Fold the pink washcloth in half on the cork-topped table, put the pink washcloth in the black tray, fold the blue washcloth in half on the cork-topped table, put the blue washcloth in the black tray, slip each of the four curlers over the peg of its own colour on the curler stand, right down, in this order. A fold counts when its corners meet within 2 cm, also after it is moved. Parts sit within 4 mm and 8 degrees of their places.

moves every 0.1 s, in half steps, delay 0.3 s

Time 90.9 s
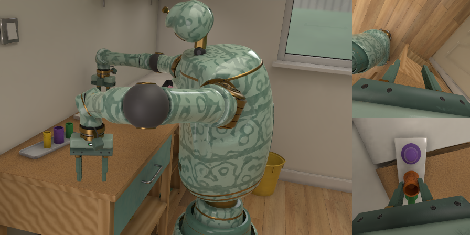C518 R416632703501600500597500474035e483573678 L446624483500600500401500485055e484549426

R502486501
R502466499
R499448489
R496438472
R489452445
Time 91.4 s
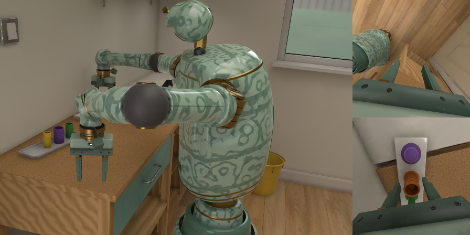C518 R416632703500600500597500474055e484573678 L446624483500600500401500485055e484549426

R484478420
R482496405
R481500401
R480500398498500499503
R480500396
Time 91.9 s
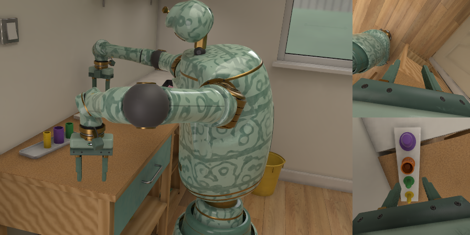C518 R414620692500600500597501474055e485570679 L446624483500600500401500485055e484549426

R480500398
R479500400
R479500400
R480500398
R482498399
